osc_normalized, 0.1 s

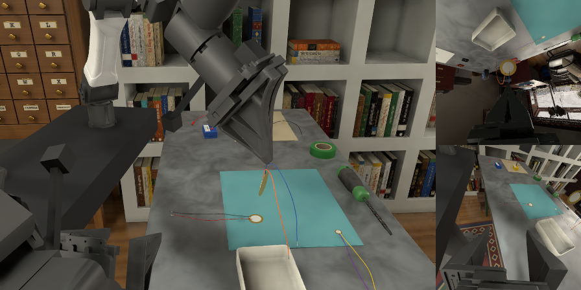R 304 -166 96, 23 83 -52, 97 -18 14, 75. L 470 -100 189, 71 -28 -64, 38 93 1, 0. Camera 466 -523 398, -12 90 -42, 99 13 0

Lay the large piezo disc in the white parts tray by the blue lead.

[0.000, 0.000, 0.000, 0.000, 0.000, 0.000, -1.00, -0.003, -0.055, 0.014, -0.002, -0.010, -0.077, 1.00]
